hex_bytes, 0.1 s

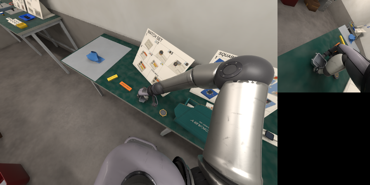R 24 576 300, 0 100 0, -92 0 39, 23, tips 13 13 104, 13 60 105, 5 37 57, -8 34 51. Base. Head 18 59. Camera 598, 0 85 52, 100 0 0

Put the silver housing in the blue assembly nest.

7F88067F9800800800E6D8008008008008008008008008008008007E4800800800800800
